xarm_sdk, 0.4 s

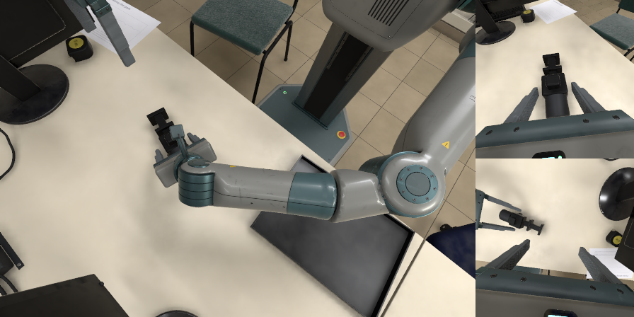R 629 -356 251, 0 0 -100, 0 -100 0, 128. L 666 -162 53, -18 -67 -72, -97 26 0, 86. Camera 750 116 633, -28 -20 -94, -67 74 4
right.set_servo_cartesian([628.9, -356.5, 250.8, -179.9, 0.1, 0.0])
right.set_gripper_position(850)
left.set_servo_cartesian([665.7, -162.0, 52.5, 179.9, -44.0, -105.0])
left.set_gripper_position(571)

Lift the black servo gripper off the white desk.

right.set_servo_cartesian([628.9, -356.5, 250.8, -180.0, 0.1, 0.0])
left.set_servo_cartesian([663.6, -169.5, 43.4, 179.5, -44.3, -104.7])
